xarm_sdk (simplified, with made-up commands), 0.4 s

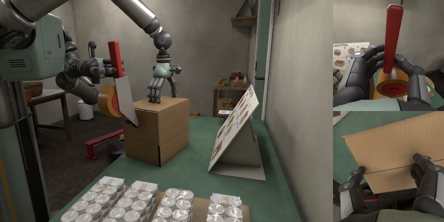R 602 -89 239, 0 -1 -100, -72 -70 1, 111, tips 0 -65 145, 23 63 146, 0 64 146, -23 64 146. L 432 -271 375, 78 -63 -1, -63 -78 -3, 16, tips 0 18 145, 23 -15 146, 0 -16 146, -23 -16 147. Base. Camera 537 -1023 427, 7 96 -26, 100 -8 -3
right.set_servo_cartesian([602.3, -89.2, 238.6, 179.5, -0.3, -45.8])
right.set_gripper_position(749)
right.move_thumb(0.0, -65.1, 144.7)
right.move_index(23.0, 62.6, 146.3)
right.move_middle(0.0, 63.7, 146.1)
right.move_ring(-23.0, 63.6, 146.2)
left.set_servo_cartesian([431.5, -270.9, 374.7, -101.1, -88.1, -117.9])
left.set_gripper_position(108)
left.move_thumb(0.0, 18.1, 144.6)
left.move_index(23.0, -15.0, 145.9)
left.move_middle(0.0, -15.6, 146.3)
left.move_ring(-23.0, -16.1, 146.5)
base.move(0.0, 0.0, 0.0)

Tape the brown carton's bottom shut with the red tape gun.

right.set_servo_cartesian([601.2, -91.1, 232.9, 180.0, -0.2, -45.9])
right.set_gripper_position(734)
right.move_thumb(0.0, -63.1, 145.7)
right.move_index(23.0, 63.4, 146.5)
right.move_middle(0.0, 64.0, 146.2)
right.move_ring(-23.0, 63.2, 146.6)
left.set_servo_cartesian([431.7, -269.7, 374.8, -102.3, -88.1, -116.7])
left.set_gripper_position(8)
left.move_thumb(0.0, -6.1, 133.4)
left.move_index(23.0, -1.1, 140.0)
left.move_middle(0.0, -1.8, 140.5)
left.move_ring(-23.0, -3.6, 142.0)
